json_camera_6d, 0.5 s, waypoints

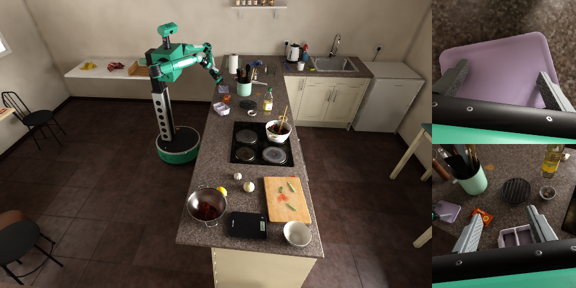R -6 -668 2082, 72 23 65, 44 58 -69, 64. L 88 -657 2723, 58 74 34, -38 61 -69, 99. Base. Camera 1305, -3 -76 -65
{"right": {"position": [-0.006, -0.668, 2.082], "rotation": [0.532, -0.786, -0.316, 0.439, 0.575, -0.690], "gripper": 0.064}, "left": {"position": [0.088, -0.657, 2.723], "rotation": [0.722, -0.267, -0.638, -0.384, 0.613, -0.691], "gripper": 0.099}, "base": [0.000, 0.000, 0.000]}

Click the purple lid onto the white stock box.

{"right": {"position": [0.003, -0.666, 2.127], "rotation": [0.632, -0.660, -0.406, 0.280, 0.683, -0.675], "gripper": 0.030}, "left": {"position": [0.086, -0.698, 2.693], "rotation": [0.755, -0.280, -0.593, -0.339, 0.609, -0.718], "gripper": 0.100}, "base": [0.000, 0.000, 0.000]}
